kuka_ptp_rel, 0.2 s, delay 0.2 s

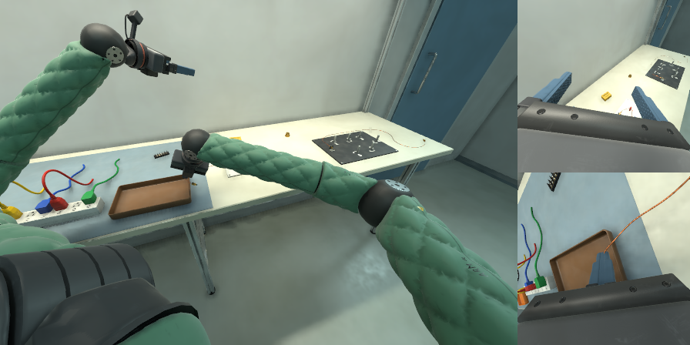R joints 77 -20 -85 90 62 -66 73, 449 589 67, 6 59 -80, 63 -64 -43, 0. L joints -45 73 81 125 71 -57 -169, 582 676 397, 95 6 -31, -1 -98 -22, 110. Torso joints 565. Camera 132 59 497, 67 44 -60, 55 -83 0

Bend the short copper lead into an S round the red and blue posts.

R: PTP_REL {A1 0.07, A2 -0.06, A3 0.05, A4 -0.14, A5 0.35, A6 -0.26, A7 -0.18}
